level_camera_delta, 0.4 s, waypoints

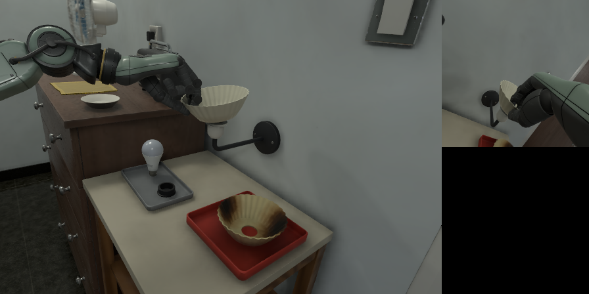R -58 164 585, 61 77 19, 71 -63 30, 0, tips 19 45 149, 30 64 149, 7 61 148, -13 52 68. Camera 421, 3 40 91, 100 -9 0

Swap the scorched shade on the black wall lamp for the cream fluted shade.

R499492500500500500500t500520493i499495498m500490495r500500500
